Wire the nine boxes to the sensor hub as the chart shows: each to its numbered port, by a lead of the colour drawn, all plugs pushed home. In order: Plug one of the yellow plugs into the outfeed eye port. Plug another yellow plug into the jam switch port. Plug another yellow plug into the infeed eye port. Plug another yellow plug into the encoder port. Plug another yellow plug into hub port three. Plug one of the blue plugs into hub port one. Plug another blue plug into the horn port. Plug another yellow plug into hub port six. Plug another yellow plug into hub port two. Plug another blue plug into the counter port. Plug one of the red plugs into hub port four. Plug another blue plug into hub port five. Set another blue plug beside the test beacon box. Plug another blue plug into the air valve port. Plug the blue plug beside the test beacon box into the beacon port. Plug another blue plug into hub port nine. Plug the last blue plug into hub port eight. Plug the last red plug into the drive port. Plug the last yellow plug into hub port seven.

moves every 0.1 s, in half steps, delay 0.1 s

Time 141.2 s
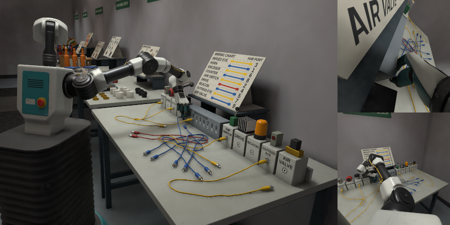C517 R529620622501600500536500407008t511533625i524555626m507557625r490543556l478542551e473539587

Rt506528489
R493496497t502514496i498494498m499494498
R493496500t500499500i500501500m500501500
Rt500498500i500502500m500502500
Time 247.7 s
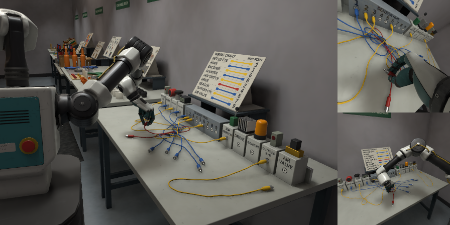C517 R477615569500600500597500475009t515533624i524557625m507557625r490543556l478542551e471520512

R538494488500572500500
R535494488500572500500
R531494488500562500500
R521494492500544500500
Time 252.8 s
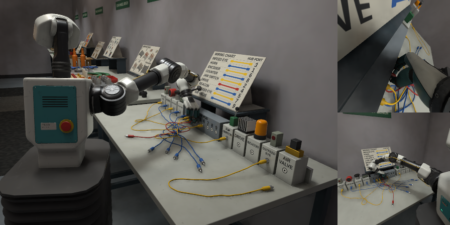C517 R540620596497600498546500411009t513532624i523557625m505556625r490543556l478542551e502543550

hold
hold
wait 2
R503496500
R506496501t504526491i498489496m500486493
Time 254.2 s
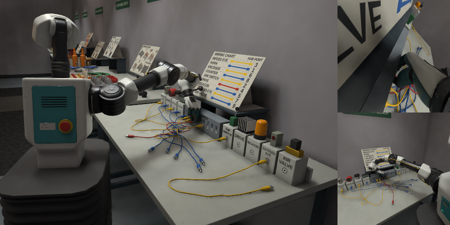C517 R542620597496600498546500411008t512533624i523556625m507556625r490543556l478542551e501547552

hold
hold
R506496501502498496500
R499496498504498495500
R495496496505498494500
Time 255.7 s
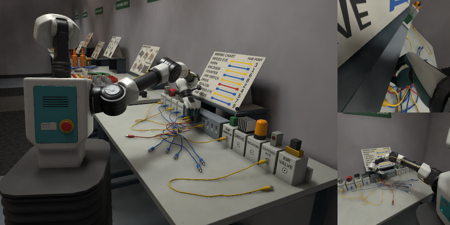C517 R541620597501600501546500411009t513533625i524556625m508557625r490543556l478542551e502542550

R496496501t500497500i500504500m500504500
R496486501t500494499i500508499m500509499r500499502l500499502
R496470498t501496500i500508500m499508500r500498505l500498504
R480458489501506502500t501499500i500504501m499505500r500499504l500499503
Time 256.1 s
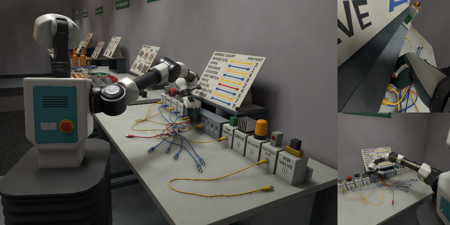C517 R541619598501600500546500411021t513527624i524563625m508564625r490543557l478541552e501542550

R452454473501516502500t501501500i500501501m499501500r500497504l501498503
R441464468500536500500r500498504l501498503
R458480478500560500500t501501500l501499503
R480496489498576501500r500500502
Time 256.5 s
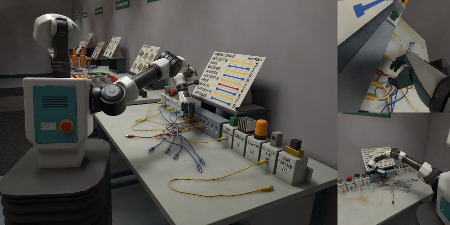C517 R532611593501600501530501405023t514527624i524566626m506566625r490540563l479538557e503535546

R488502494498582501500r500500502l500500501
R488500494500584500500l500500501
R488498489501584502500
R488496489501582502500r500501501l500501501
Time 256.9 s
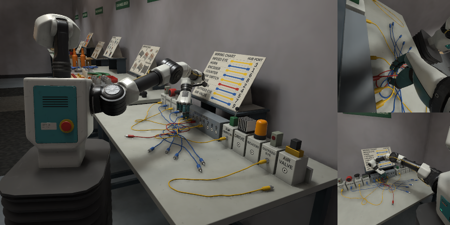C517 R530612593501600500480500402023t515528625i524566626m506566625r490540565l479538558e504543548

R486498490501582502500
R487498492500584500500
R486498490501584502500
R486498490503582500500
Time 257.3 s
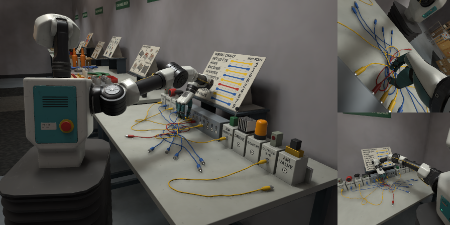C517 R528612591501600499424500435023t515528625i524566626m506566625r490540566l478539559e510547544

R486498490503582500500
R487498492501572502500
R489498495501552502500
R492498496500530500500
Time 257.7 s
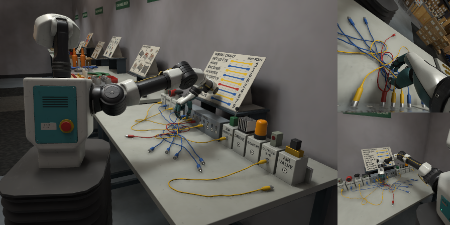C517 R526612590500600500402500482023t515528625i524566626m506566625r490540566l478539559e519545530

hold
hold
hold
hold
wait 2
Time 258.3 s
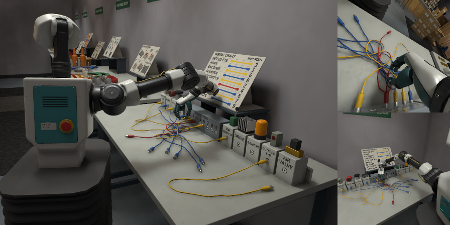C517 R525613590500600500400500491023t515528625i524566626m506566625r490540566l478539559e521546526

R498494494
hold
hold
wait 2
B498507493
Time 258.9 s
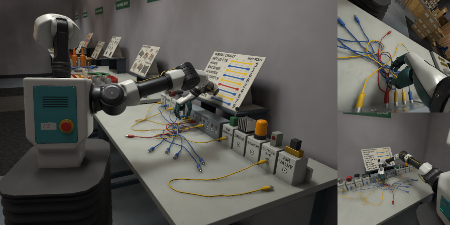C517 R525612590500600500400500490023t515528625i524566626m506566625r490540566l478539559e521546526

B494519482
B490532469
B487543459
B485553450
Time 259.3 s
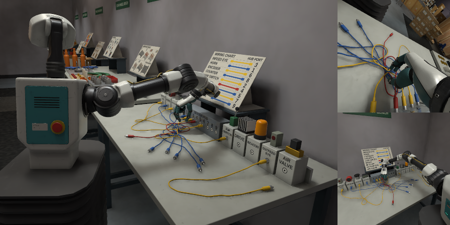C517 R525613581500600500400500495023t515528625i524566626m506566625r490540566l478539559e517545516

B484558445
B484560442
B485558444
B486554448
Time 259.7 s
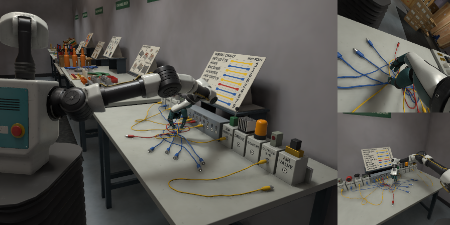C517 R515612548500600500401500514023t515528625i524566626m506566625r490540566l478539559e500545490

B487545457
B489535466
B493522478
B497510490
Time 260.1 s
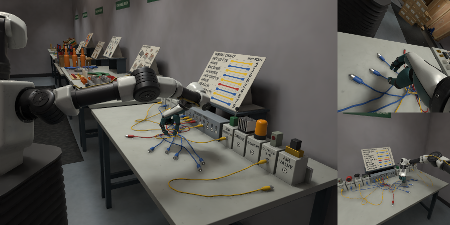C517 R507612529500600500403500524023t515528625i524566626m506566625r490540566l478539559e482546470

hold
hold
hold
hold
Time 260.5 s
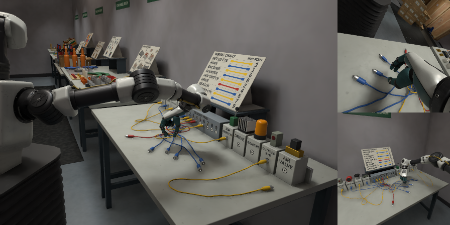C517 R507613526500600500404500526023t515528625i524566626m506566625r490540566l478539559e480546468

hold
hold
hold
hold
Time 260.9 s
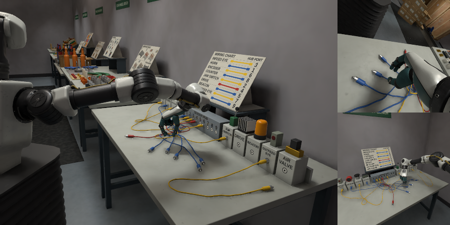C517 R506612526500600500403500526023t515528625i524566626m506566625r490540566l478539559e480546468

hold
hold
R494520487
R491546477
R489568471
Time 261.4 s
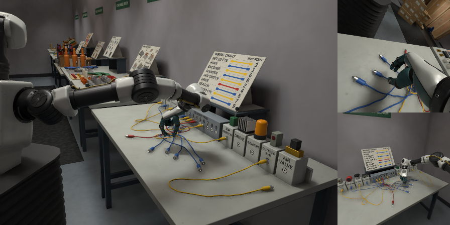C517 R506614526500600500403500526023t515528625i524566626m506566625r490540566l478539559e480546467

R490574472500498500500
R492558481
R494532492
R496510498
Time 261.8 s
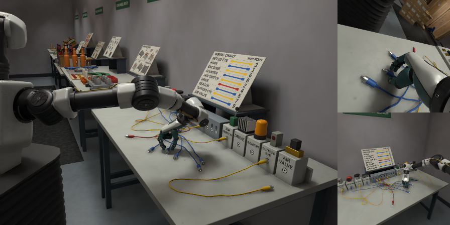C517 R505627521500600500403500525023t515528625i524566626m506566625r490540566l478539559e481551464

hold
hold
Rt500505500i500494500m500495500
hold
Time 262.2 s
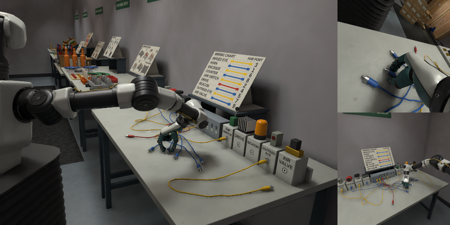C517 R505629521500600500403500525023t515528625i524565626m506566625r490540566l478539559e481552465

Rt500506500i500493500m500495500
Rt500506499i500493499m500495500
Rt500507499i500494499m500495500
Rt500505499i499497500m500495500
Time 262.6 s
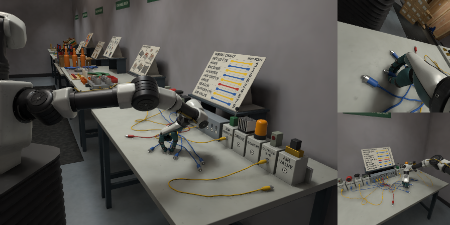C517 R505629521501600500403501525013t515530625i524557626m506559625r490540566l478539559e481552465

Rt500506498i499498499m500499499
Rt501515496i498494498m499496498r500500498l501500498
Rt502522492i498491496m499492495r500500497
Rt502524492i498490496m499491496r500500497l501500497
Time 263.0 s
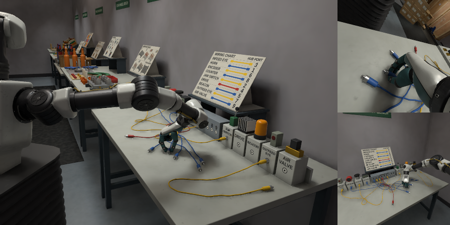C517 R505629521501600500403501525011t515531625i524556625m506558625r490541565l479539559e481552465

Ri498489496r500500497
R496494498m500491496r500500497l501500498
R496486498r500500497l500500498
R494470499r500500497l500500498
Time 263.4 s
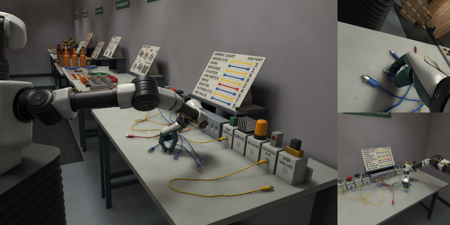C517 R505629521500600500403500525009t515533624i524556626m506558625r490540562l479539556e481552465

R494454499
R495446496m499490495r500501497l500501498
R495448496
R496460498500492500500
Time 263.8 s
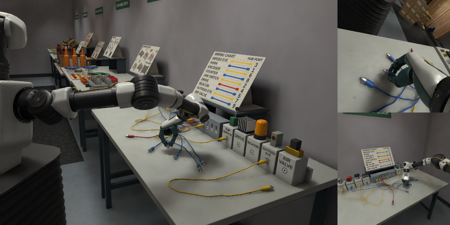C517 R505621521500600500403500525009t515533624i524556626m507558625r490541558l479540553e481550462

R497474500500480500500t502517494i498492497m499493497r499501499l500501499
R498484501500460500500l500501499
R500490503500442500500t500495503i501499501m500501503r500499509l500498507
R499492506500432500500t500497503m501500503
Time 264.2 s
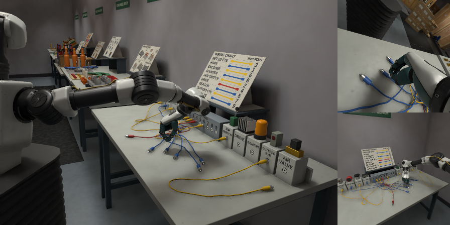C517 R505617521500600500400500506000t515544622i523552624m506551623r490542557l478541552e480547466

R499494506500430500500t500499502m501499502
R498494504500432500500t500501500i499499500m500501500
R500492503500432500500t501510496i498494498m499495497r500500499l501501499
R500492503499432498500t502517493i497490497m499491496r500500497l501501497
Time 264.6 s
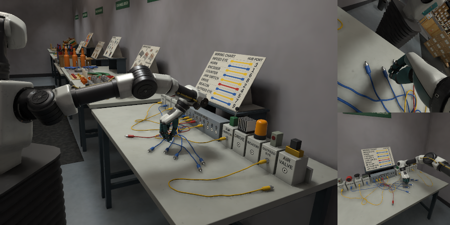C517 R506616523500600500409500459000t515542624i524552626m506552625r490540566l478539559e477545481

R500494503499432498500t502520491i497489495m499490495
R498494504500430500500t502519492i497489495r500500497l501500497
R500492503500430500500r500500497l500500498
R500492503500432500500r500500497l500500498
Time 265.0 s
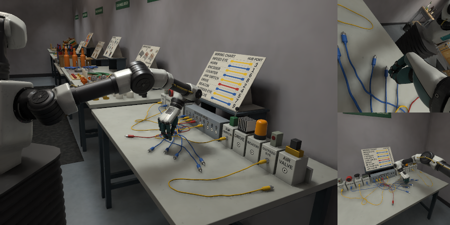C517 R506616524499600500439500421000t515545623i524550625m505549624r490540562l479539555e474542488

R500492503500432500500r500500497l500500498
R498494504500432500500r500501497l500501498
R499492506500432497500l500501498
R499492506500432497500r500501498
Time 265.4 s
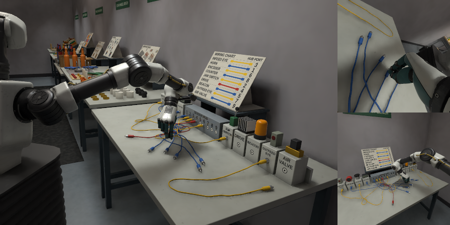C517 R506615525499600500483500401000t515545623i524550625m505549624r490541558l479540553e471536490

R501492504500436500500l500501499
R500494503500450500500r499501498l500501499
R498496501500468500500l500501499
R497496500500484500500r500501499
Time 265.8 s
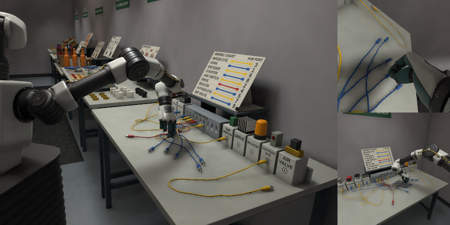C517 R507614526500600500521500402000t515545623i524550625m505549624r490542557l478541551e469530488

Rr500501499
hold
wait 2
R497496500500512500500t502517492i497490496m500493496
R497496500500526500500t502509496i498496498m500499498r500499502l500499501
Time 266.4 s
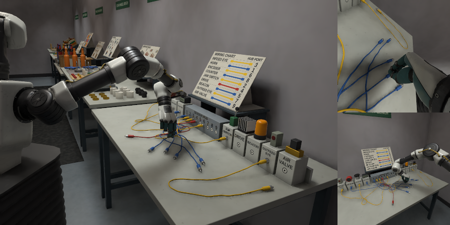C517 R507614526499600500528500404000t515545623i524550625m505549624r490543556l478542551e469529488

R498496501499548498500t500494500i500508501m501509501r500499504l501499503
R498494504499568498500t500484501i500514500m501515501r500498508l501498507
R498494504500578500500t500484502i501510500m501514502r500499505l500499505
R498494504502580499500i500509500l500499502
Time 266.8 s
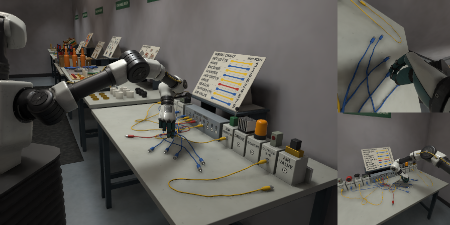C517 R507614527500600499497499400002t515539623i524557626m506557624r490541560l479540554e469533492

R497494502502580499500m500503500r500500502l500500502
R497492502500582500500t500498500
R498494504501580502500r500500502
R496494505500580500500r500500502l501500501
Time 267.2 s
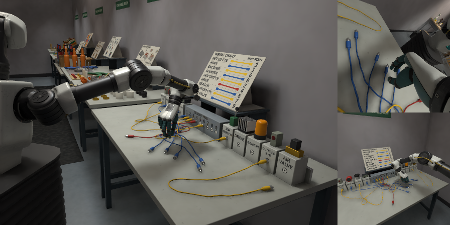C517 R507613528500600500443500418022t515528625i524566626m506566625r490540564l478539558e472542494

R495494503502580499500
R495494503502582499500
R497494502500582500500
R497494502500580500500
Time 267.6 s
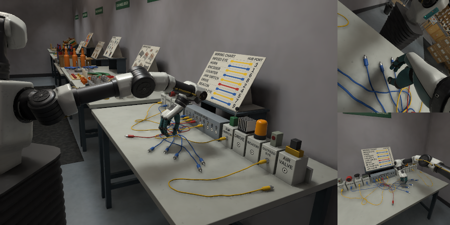C517 R507613529500600500408500462023t515528624i524566626m506566625r490540566l479539559e475547489

R495494503502582499500
R495494503502578499500
R494494502501560502500
R496494501501538502500
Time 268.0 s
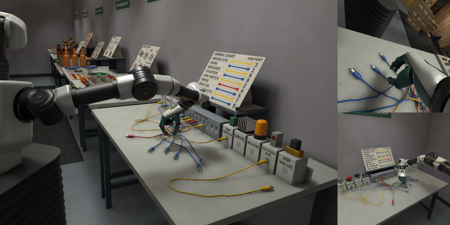C517 R507613530500600500401500511023t515528624i524566626m506566625r490540566l479539559e478545476

R496496501500518500500
hold
hold
R498496497502500499500
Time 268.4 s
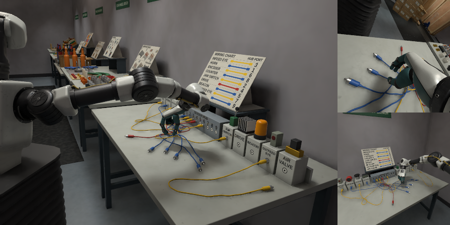C517 R507613531500600499406500534023t515528624i524566626m506566625r490540566l479539559e479545471

hold
hold
hold
R488520479500498500500
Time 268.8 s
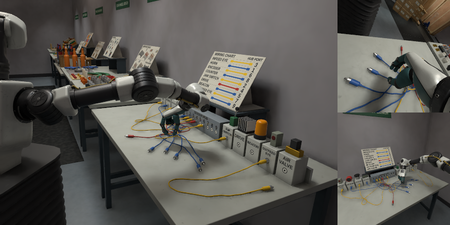C517 R507613531500600500406500534023t515528624i524566626m506566625r490540566l479539559e479545470

R482546461500496500500
R480568448500496500500
R482570454500496500500
R485556469
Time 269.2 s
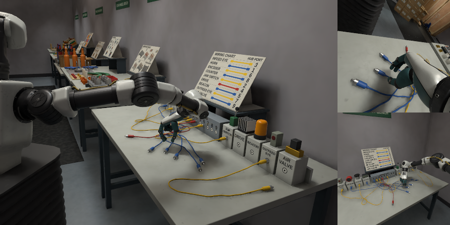C517 R505621525500600500405500532023t515528624i524566626m506566625r490540566l479539559e481549464

R492532486
R496510498
hold
hold
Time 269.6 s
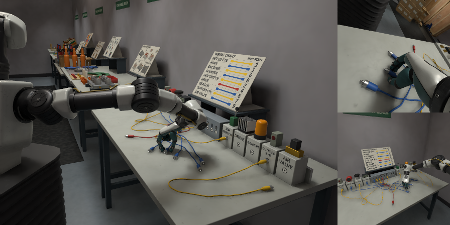C517 R504629521500600500405500531023t515528624i524566626m506566625r490540566l479539559e482553462

R498500497
hold
Rt499505500i500494500m500495500
hold
Rt500505500i500493500m500495500
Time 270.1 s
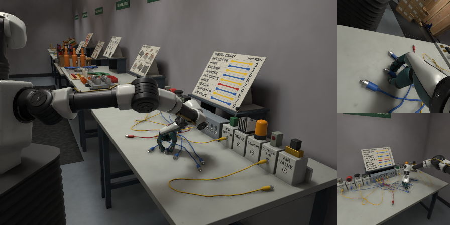C517 R503629521500600500405500531019t515529625i524564626m506563625r490540566l479539559e482552462

Rt500505500i500493499m500495500
Rt500506500i500493500m500495500
Rt500501500i500498500m500495500
Rt501509497i499496498m500497498r500500499
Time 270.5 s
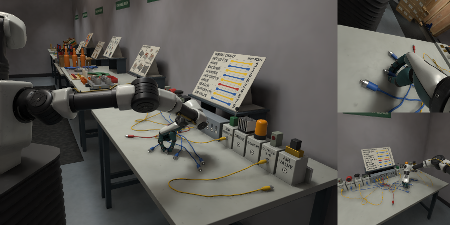C517 R504629521500600500405500531012t515531625i524558626m506559626r490540566l479539559e482552462

Rt501518494i498493497m499494497r500500497l500500498
Rt502525491i498490496m499492495
Rt502523492i498490496r500500497l500500497
R494498499t502523492i498488496m500491496r500500497
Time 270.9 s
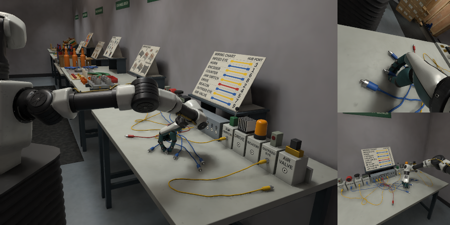C517 R504629521500600500405500531009t515533624i524557626m506558625r490540563l479540557e482552462

R494492499r500500497l501501498
R496478498r500500497l501501498
R496460498
R496448498m499490495r500501497l500500498
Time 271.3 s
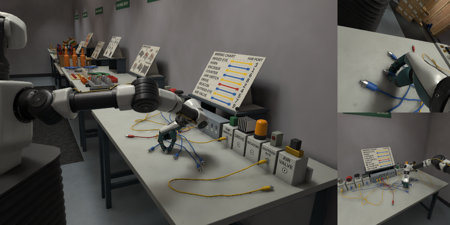C517 R504627521500600500405500531009t515533625i525557626m507558625r490540560l479540554e482552461

R495446496
R496454498500494500500t503523492l500500498
R496466498500486500500r499501498l500501498
R499480498500470500500
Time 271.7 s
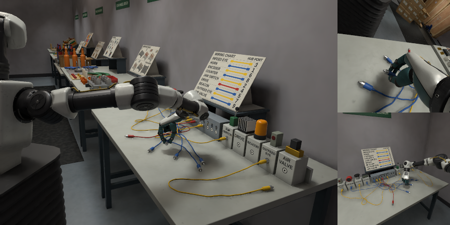C517 R504619521500600500405500530009t514533625i525556626m507558625r490541558l479540553e481550459

R500488500500448500500
R501492504500434500500
R499492506499430498500
R501492504499430498500
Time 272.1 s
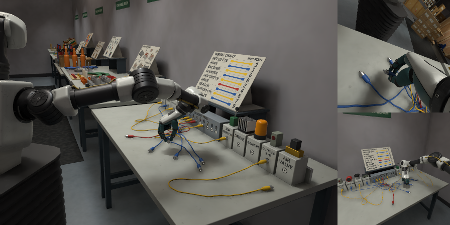C517 R504617522500600500400500499009t514533625i525556626m507558625r490542556l478541551e480546470

R500492503500430500500
R500494503500428500500
R500494503500430500500t504523491i497488495r500501500
R500492503500430500500
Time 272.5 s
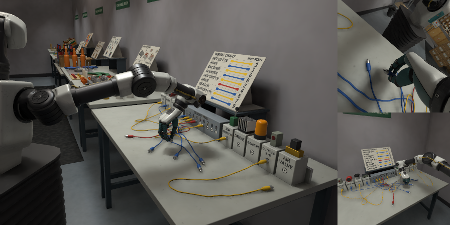C517 R505616523500600500416500445009t515533625i525557626m507558625r490542556l478541551e476543483

R501492502500430500500
R501492504499430498500
R501494504499430498500
R501494504500430500500
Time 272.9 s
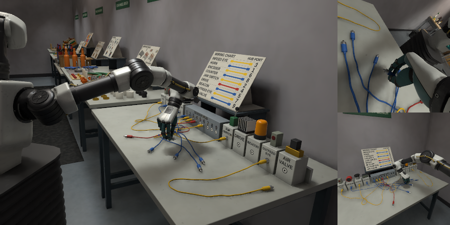C517 R506615524500600500453500412009t516533625i525557626m507557625r490543556l478541551e473539489

R501492502500430500500
R501492502500428500500
R501492504500430500500
R501494504500440500500
